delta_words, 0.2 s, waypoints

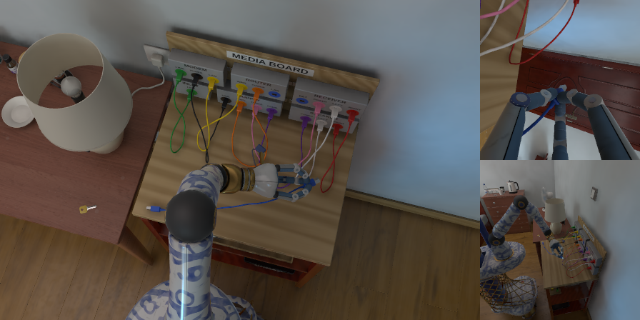R 170 1276 390, 96 29 5, 29 -88 -37, 5, tips 0 -14 146, 3 2 141, -13 7 146. Base. Camera 2248, 0 94 33, 100 0 0

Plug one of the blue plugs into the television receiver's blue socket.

R up 10 away 40 tipnear 8 ccw 9 tipright 6 close 5t500511495i496497497m512487491 B500500500
